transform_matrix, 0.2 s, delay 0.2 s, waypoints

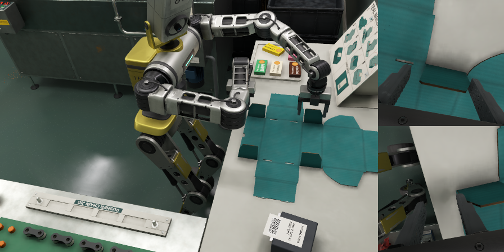R 294 66 56, -1 0 -100, 99 10 -1, 45. L 577 95 57, 0 0 -100, 99 10 0, 85. Base. Camera 604 -1016 1072, -33 63 -70, 92 36 -11
right matrix: -0.101 0.995 -0.006 0.294 0.995 0.101 0.001 0.066 0.001 -0.006 -1.000 0.056; gripper: 0.045
left matrix: -0.105 0.995 0.005 0.577 0.995 0.105 -0.004 0.095 -0.004 0.004 -1.000 0.057; gripper: 0.085
base: 0.000 0.000 0.000

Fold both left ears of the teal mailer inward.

right matrix: -0.093 0.996 -0.001 0.304 0.996 0.093 -0.004 0.067 -0.004 -0.001 -1.000 0.065
left matrix: -0.093 0.996 0.000 0.567 0.996 0.093 -0.004 0.094 -0.004 0.000 -1.000 0.064
